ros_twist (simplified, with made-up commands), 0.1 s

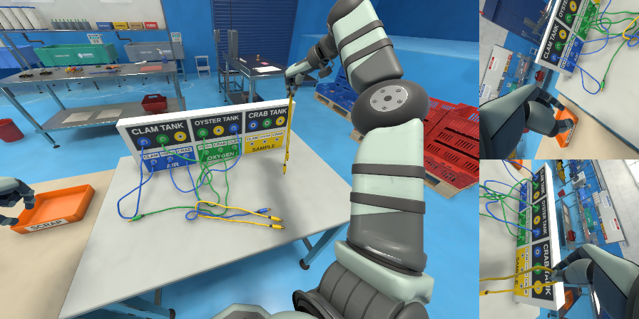R 560 -459 1172, 16 -20 -97, 86 51 3, 0, tips 12 35 106, 13 47 106, 5 38 53, -8 36 47. L 475 277 1079, 9 19 -98, -91 42 0, 10, tips 12 -23 104, 13 -55 105, 5 -37 63, -8 -34 55. Base. Head -27 41. Camera 129 -38 1369, 67 -34 -66, -45 -89 0

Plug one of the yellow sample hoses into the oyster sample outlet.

right_twist: {linear: {x: 0.000, y: 0.000, z: 0.000}, angular: {x: 0.00, y: 0.00, z: 0.00}}
right_gripper: {position: 0.000}
right_thumb: {thumb_x: 0.000, thumb_y: 0.000, thumb_z: 0.000}
right_index: {index_x: 0.000, index_y: 0.000, index_z: 0.000}
right_middle: {middle_x: 0.000, middle_y: 0.000, middle_z: 0.000}
right_ring: {ring_x: 0.000, ring_y: 0.000, ring_z: 0.000}
left_twist: {linear: {x: 0.000, y: 0.000, z: 0.000}, angular: {x: 0.00, y: 0.00, z: 0.00}}
left_gripper: {position: 0.010}
left_thumb: {thumb_x: 0.000, thumb_y: 0.000, thumb_z: 0.000}
left_index: {index_x: 0.000, index_y: 0.000, index_z: 0.000}
left_middle: {middle_x: 0.000, middle_y: 0.000, middle_z: 0.000}
left_ring: {ring_x: 0.000, ring_y: 0.000, ring_z: 0.000}
cmd_vel: {linear: {x: 0.000, y: 0.000}, angular: {z: 0.00}}
head: {pan: 0.00, tilt: 0.00}
